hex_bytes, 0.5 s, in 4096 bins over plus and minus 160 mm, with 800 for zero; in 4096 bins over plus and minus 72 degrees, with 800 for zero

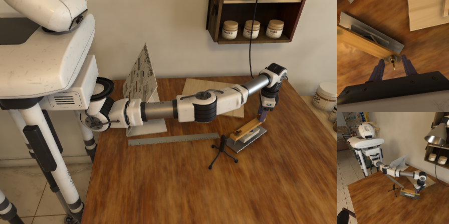R 425 723 833, -1 100 0, 19 0 98, 47. Base. Camera 1616, 0 65 76, 100 0 0

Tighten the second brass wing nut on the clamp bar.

8018018018008007F8FED800800800
